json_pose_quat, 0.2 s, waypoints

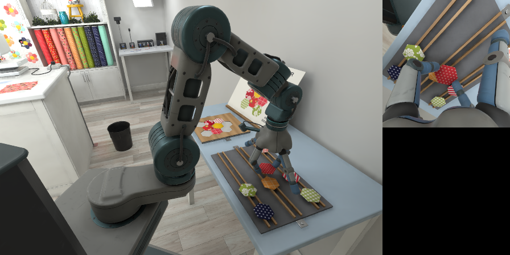R 331 -396 54, 0 0 -100, 61 -79 0, 48, tips 0 -34 158, 121 0 141, 0 33 157, -122 0 140. Base. Camera -216 -325 526, 80 29 -52, 31 -95 -4
{"arm": {"position": [0.331, -0.396, 0.054], "rotation": [0.000, 0.947, 0.322, 0.000], "gripper": 0.048, "thumb": [0.000, -0.034, 0.158], "index": [0.121, 0.000, 0.141], "middle": [0.000, 0.033, 0.157], "ring": [-0.122, 0.000, 0.140]}, "base": [0.000, 0.000, 0.000]}

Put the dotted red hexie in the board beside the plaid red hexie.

{"arm": {"position": [0.375, -0.371, 0.054], "rotation": [-0.001, 0.945, 0.327, 0.002], "gripper": 0.045, "thumb": [0.000, -0.032, 0.157], "index": [0.121, 0.000, 0.140], "middle": [0.000, 0.032, 0.157], "ring": [-0.123, 0.000, 0.140]}}
